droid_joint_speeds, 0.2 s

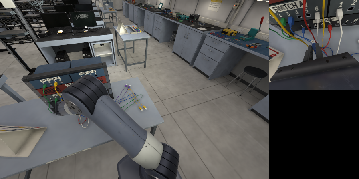R joints -44 52 74 -49 27 71, 577 392 131, 63 13 -77, 21 -98 1, 13. Torso joints 525. Base. Head -20 45. Camera 17 127 753, 66 -24 -71, -34 -94 0

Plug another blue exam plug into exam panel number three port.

[-0.10, 0.27, -0.26, -0.59, 0.39, 1.02, 1.00, 0.000, 0.000, 0.000, 0.00, 0.00, 0.00]
